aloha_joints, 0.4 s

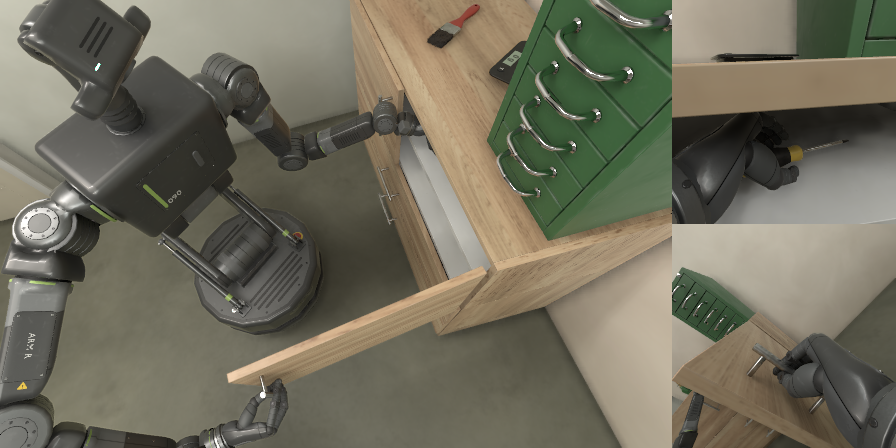R joints 82 56 -119 76 -147 -60 -58, 499 -207 47, -27 96 -6, 96 27 0, 0, tips 15 49 121, 24 52 126, 4 48 124, -12 51 120, -29 57 110. L joints 13 12 43 104 24 -44 26, 494 565 27, 70 -4 -71, -42 -84 -35, 43, tips 15 -18 124, 21 -76 125, 4 -76 125, -12 -77 122, -28 -79 110. Torso joints 142. Camera 694 -83 830, -37 29 -88, 78 61 -12
[0.222, 0.205, 0.759, 1.816, 0.412, -0.761, 0.457, 0.45, 0.015, -0.018, 0.124, 0.021, -0.076, 0.125, 0.004, -0.076, 0.125, -0.012, -0.077, 0.122, -0.028, -0.079, 0.110, 1.437, 0.981, -2.079, 1.320, -2.563, -1.046, -1.018, 0.00, 0.015, 0.049, 0.121, 0.024, 0.052, 0.126, 0.004, 0.048, 0.124, -0.012, 0.051, 0.120, -0.029, 0.057, 0.110, 0.142]

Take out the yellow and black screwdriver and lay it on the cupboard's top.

[0.229, 0.225, 0.754, 1.788, 0.428, -0.761, 0.452, 0.31, 0.015, -0.025, 0.124, 0.021, -0.068, 0.125, 0.004, -0.069, 0.125, -0.012, -0.068, 0.122, -0.028, -0.072, 0.110, 1.438, 0.997, -2.082, 1.325, -2.562, -1.039, -1.024, 0.00, 0.018, 0.067, 0.111, 0.019, 0.034, 0.118, 0.005, 0.043, 0.121, -0.012, 0.050, 0.120, -0.028, 0.052, 0.109, 0.142]
